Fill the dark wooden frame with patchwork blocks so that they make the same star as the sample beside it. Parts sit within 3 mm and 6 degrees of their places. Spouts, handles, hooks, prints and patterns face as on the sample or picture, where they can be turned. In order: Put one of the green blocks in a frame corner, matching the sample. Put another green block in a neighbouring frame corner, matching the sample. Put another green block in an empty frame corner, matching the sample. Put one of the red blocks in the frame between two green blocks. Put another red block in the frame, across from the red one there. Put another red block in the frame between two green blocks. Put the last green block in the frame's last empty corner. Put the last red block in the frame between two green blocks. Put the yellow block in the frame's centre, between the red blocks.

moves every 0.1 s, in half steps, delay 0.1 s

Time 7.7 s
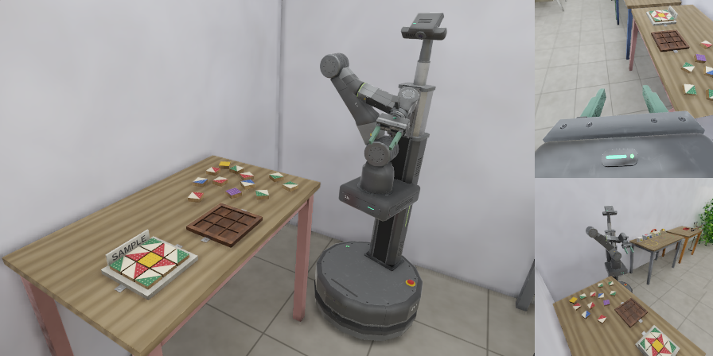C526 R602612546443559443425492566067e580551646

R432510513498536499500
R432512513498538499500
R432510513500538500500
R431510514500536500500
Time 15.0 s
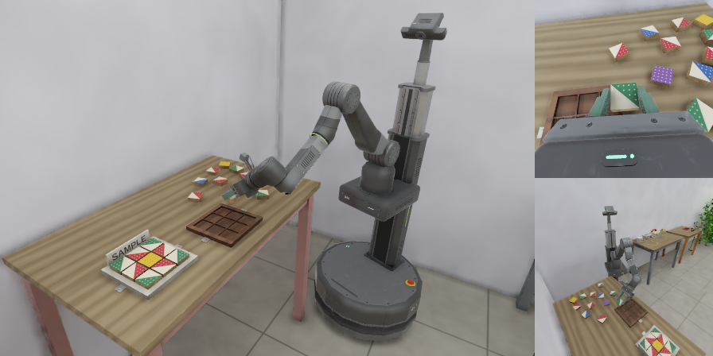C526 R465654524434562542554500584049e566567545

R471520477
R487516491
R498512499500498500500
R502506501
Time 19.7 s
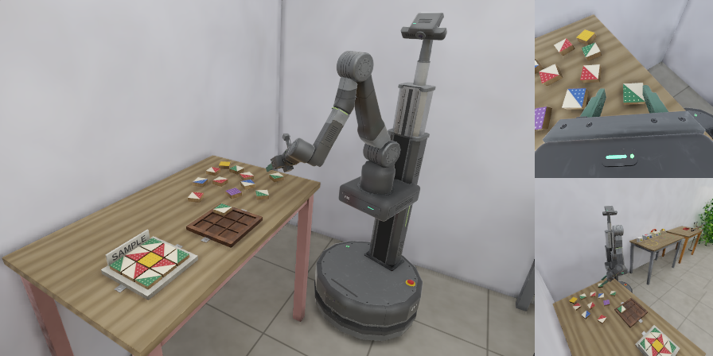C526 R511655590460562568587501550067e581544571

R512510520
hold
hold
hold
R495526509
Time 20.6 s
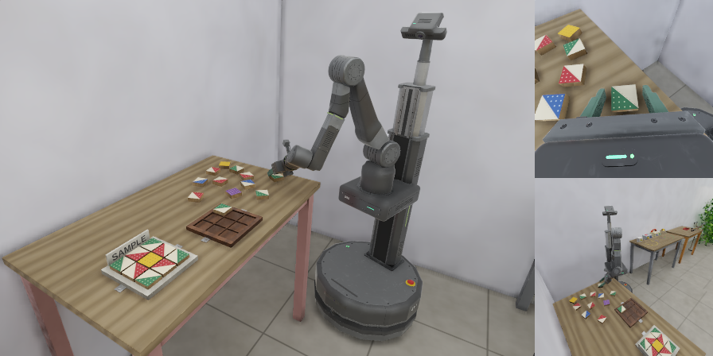C526 R511664597463562569588500547067e573548571

R502504501500500500460
hold
R502500501500500500460
R502500501500500500490
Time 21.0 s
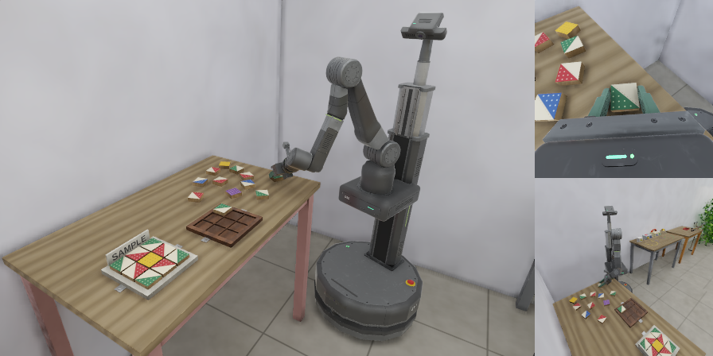C526 R511666597463562569588500547049e572549571

R502500501500500500490
R502500501500500500490
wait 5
R501480498
R500460496500496500500
R494452481500484500500
R487456466498474499500
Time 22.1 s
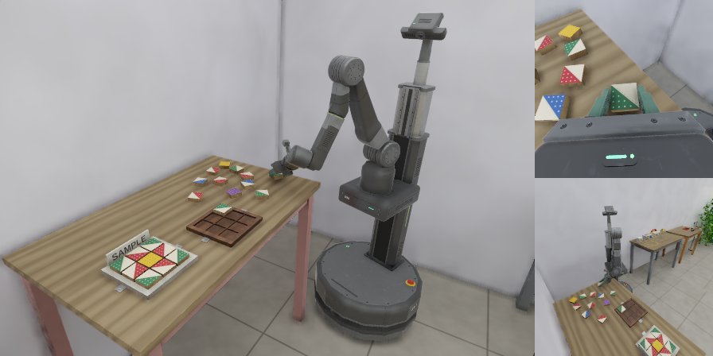C526 R511662596462562569588500548049e575547572

R482466454496468495500
R480476448496464491500
R479484443496462491500
R480490441496464491500
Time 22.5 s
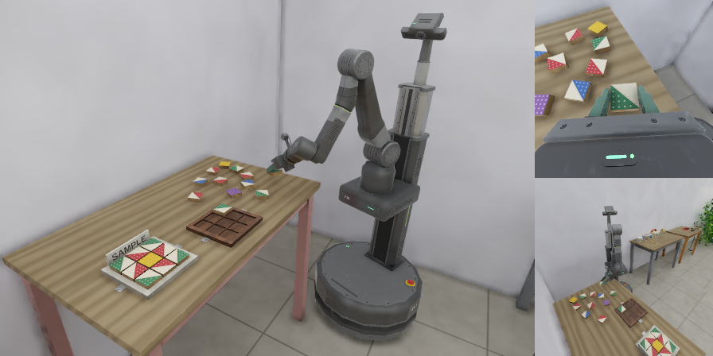C526 R507654585449566555572498569049e584541575

R480494441498464492500
R480496441498464492500
R482498442496464491500
R482498442496462491500
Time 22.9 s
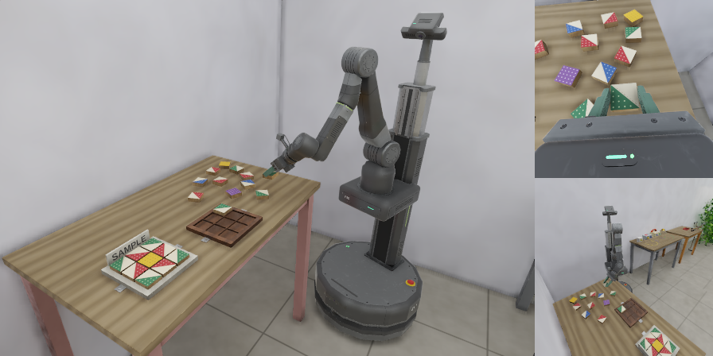C526 R503653574441570541553495584049e586541575

R482500442495462493500
R483500443495464493500
R485500444495464493500
R485500444496462495500
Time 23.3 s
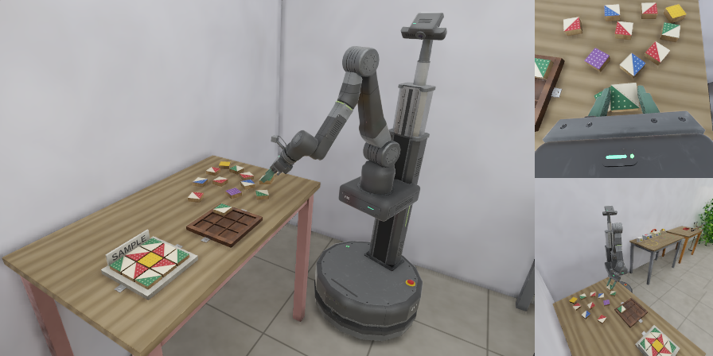C526 R499654561437574522528495596049e587540575

R482500445496462495500
R482498445496464495500
R485498444495464497500
R487498445494462499500
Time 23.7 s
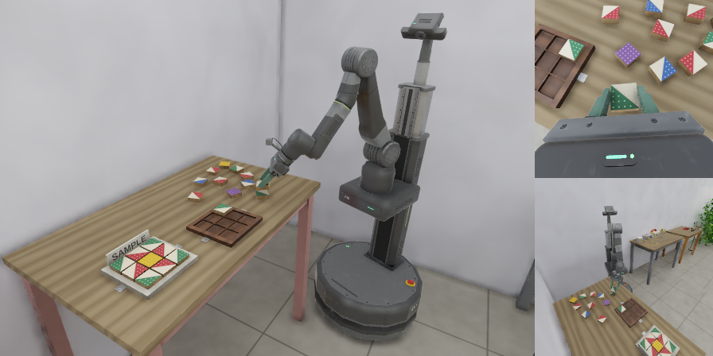C526 R495654548437577502500497600049e585541575

R486498447493462501500
R485498444495464502500
R485498444494462503500
R487496445494462503500
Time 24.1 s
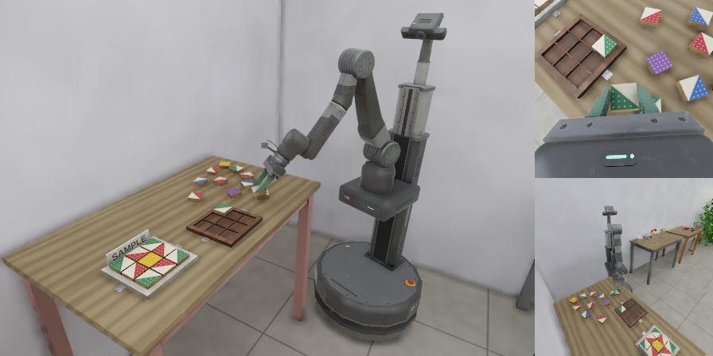C526 R492654536439577481472501596049e582542574

R486494447493464505500
R487496445492464507500
R486498442492464510500
R486498442492464510500
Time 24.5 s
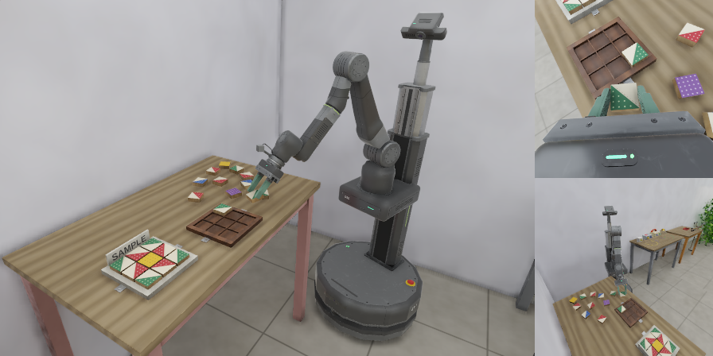C526 R488654522446573459443504582049e576546572

R488500443492464510500
R487500445492466511500
R488504448493468512500
R489510453494470511500
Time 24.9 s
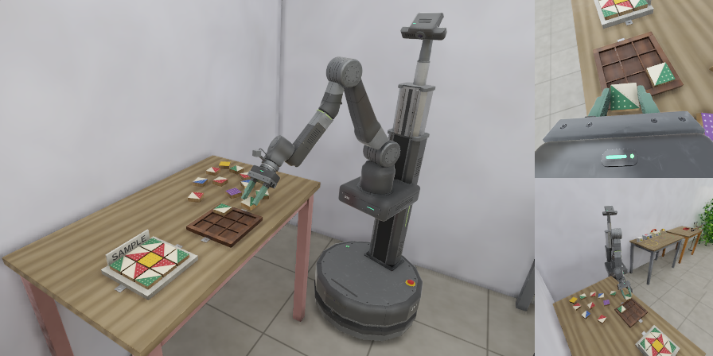C526 R485654511452567443426503567049e571550570

R493512467495476509500
R497512480496482507500
R500512491
R501512498
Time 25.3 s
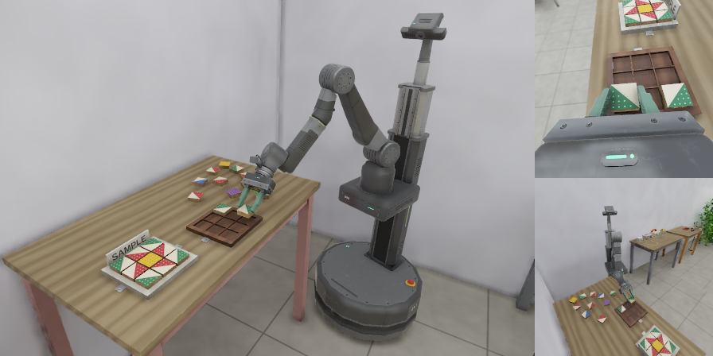C526 R484657503460562433414500552049e565555568

hold
hold
R502498501
hold
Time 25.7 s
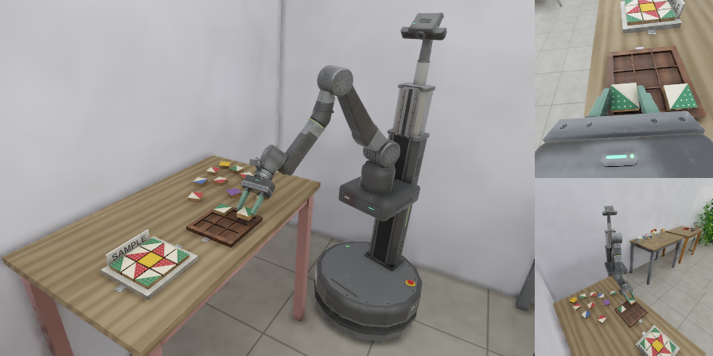C526 R483659503460562432414500551049e564556567

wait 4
R502508501
R502518501501500498500
R502518501
R502514501
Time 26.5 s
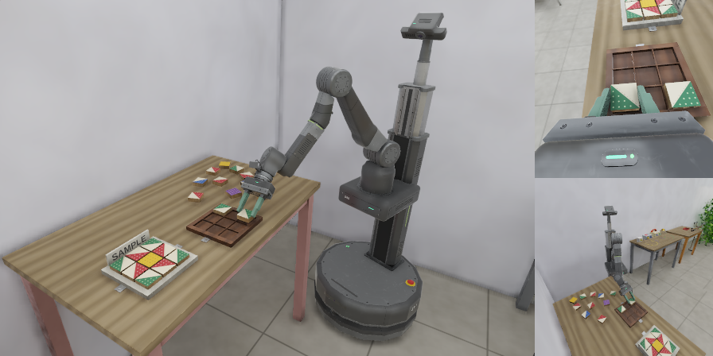C526 R483661503460562433414500551049e563557567

R504512502
R502508501
R502502501
hold
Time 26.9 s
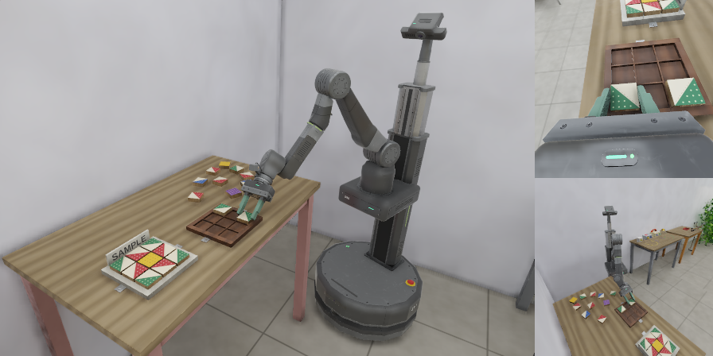C526 R483664503460562433414500551049e561559566

hold
R503500499500500500518
hold
hold
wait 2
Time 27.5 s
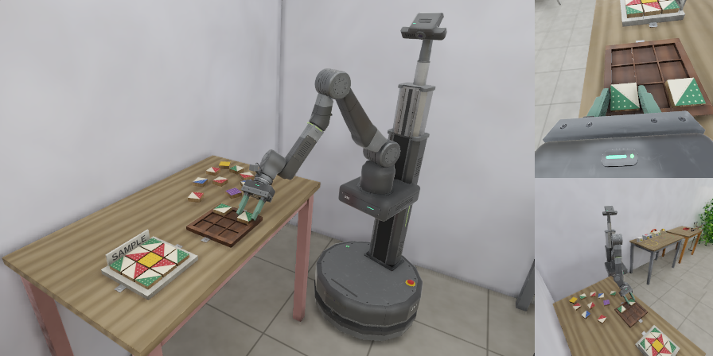C526 R483664503460562433414500551067e561559565

hold
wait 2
R501480503
R502462508499498502500
R510454533498488504500
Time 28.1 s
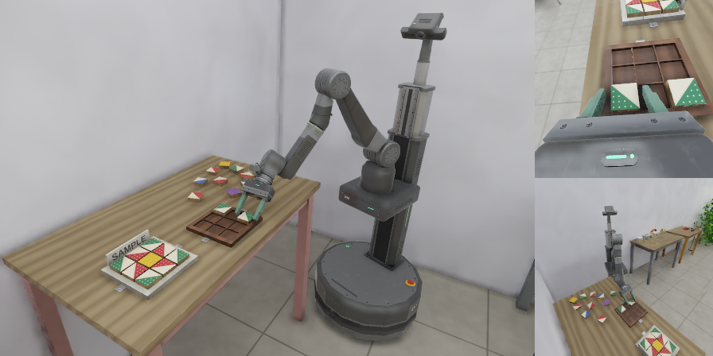C526 R483663503460562433414500551067e562558566

R517458557497476501500
R522468580497468501500
R525480591497466501500
R528490595497464501500
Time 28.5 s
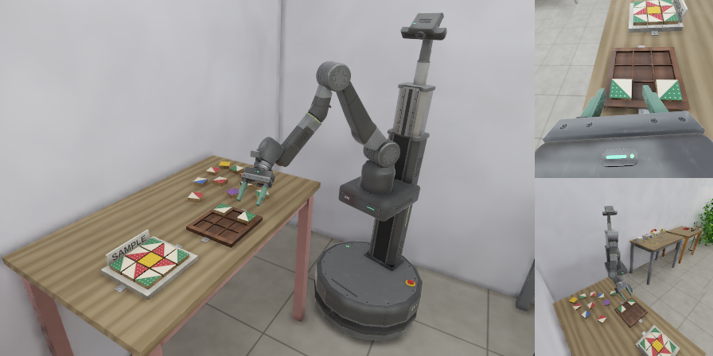C526 R486654514470561427407500538067e563553578

R529496598496464500500
R528500599496464498500
R527502597498464499500
R527504592498466499500
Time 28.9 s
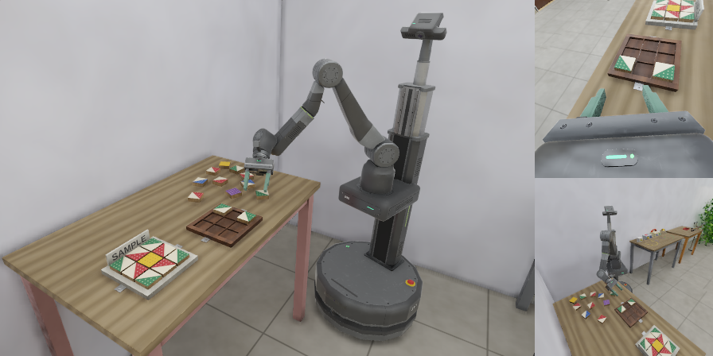C526 R491653535490559420401500513067e559553593

R526508585497468501500
R523514563498474499500
R516518538498482499500
R509510516498490499500
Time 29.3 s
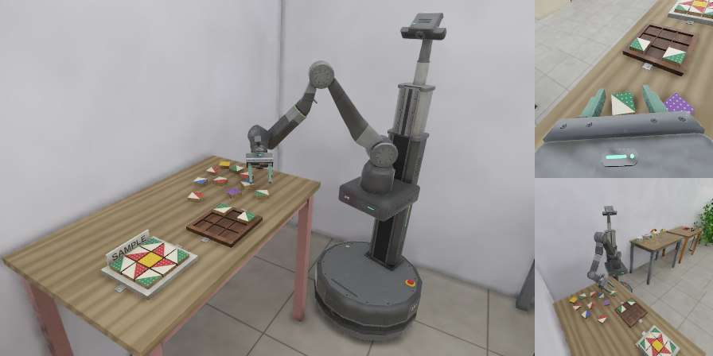C526 R496655553508558419400500490067e555557605

hold
hold
R502498501
R503504499
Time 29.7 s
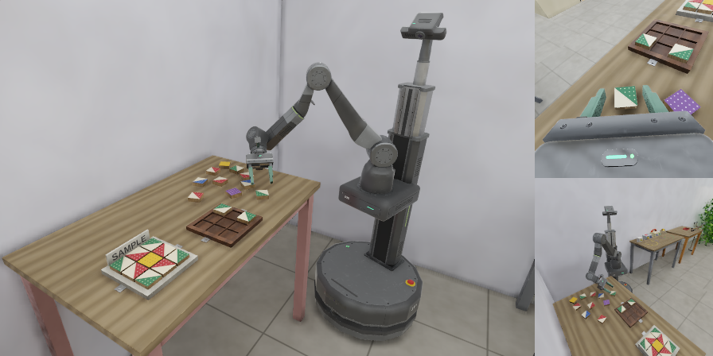C526 R497656555512557419401501486067e553558606

R505526487
R504546475
R504542480
R502526492500500500460
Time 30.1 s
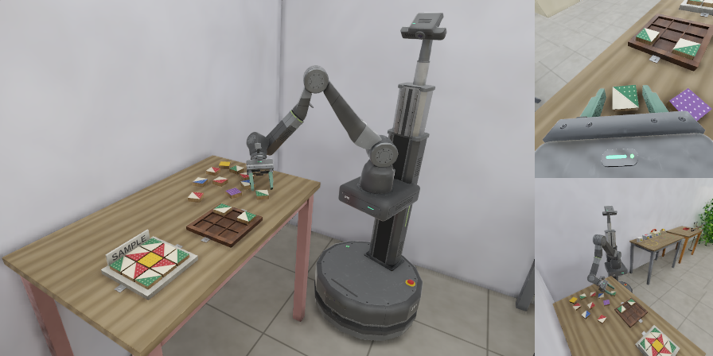C526 R497663552512557419401501486067e551561605

R503512499502500501460
R503506499502500501460
R503500499
R502498501500500500460
